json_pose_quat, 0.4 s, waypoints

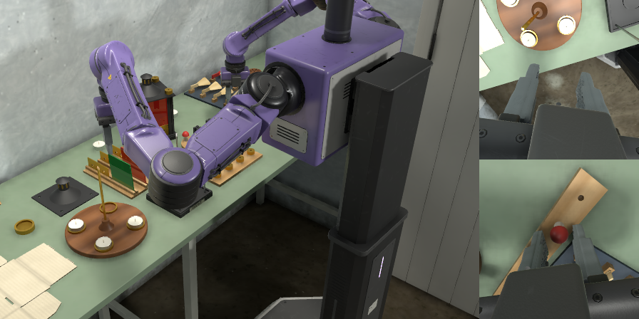R 562 -217 56, 0 0 -100, 66 75 -1, 32. L 330 430 271, 0 0 -100, -43 -90 0, 46. Base. Camera -627 1095 986, 55 -62 -55, -74 -67 2
{"right": {"position": [0.562, -0.217, 0.056], "rotation": [0.002, -0.352, -0.936, 0.002], "gripper": 0.032}, "left": {"position": [0.330, 0.430, 0.271], "rotation": [0.000, 0.975, -0.223, -0.001], "gripper": 0.046}, "base": [0.000, 0.000, 0.000]}

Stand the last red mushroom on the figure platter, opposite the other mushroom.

{"right": {"position": [0.562, -0.217, 0.035], "rotation": [-0.001, -0.351, -0.936, 0.003]}}
